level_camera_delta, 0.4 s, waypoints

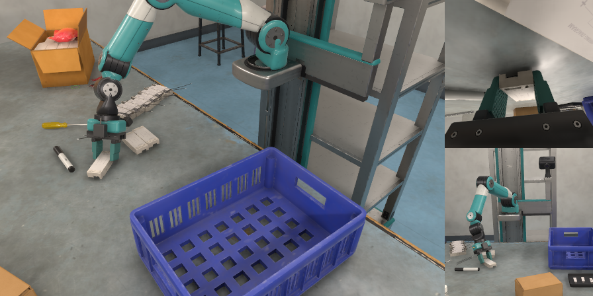R -342 612 812, -8 88 -47, 99 0 -17, 40. Camera 1394, -1 59 81, 100 1 0

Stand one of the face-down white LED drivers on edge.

R514434502506497505460
